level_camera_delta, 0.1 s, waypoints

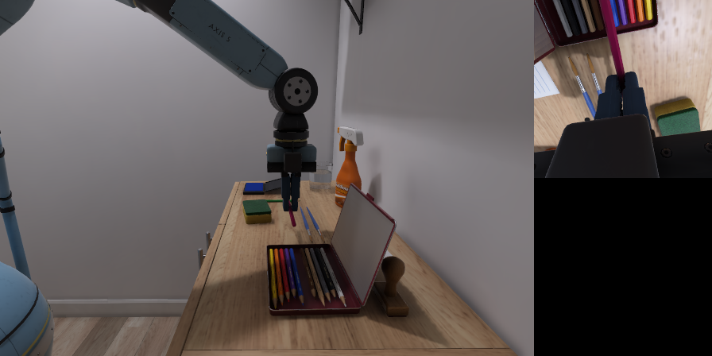R 47 204 565, 0 100 0, -100 0 -1, 7. Camera 292, 0 25 97, 100 1 0

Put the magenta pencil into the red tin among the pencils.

R501505428500501499493
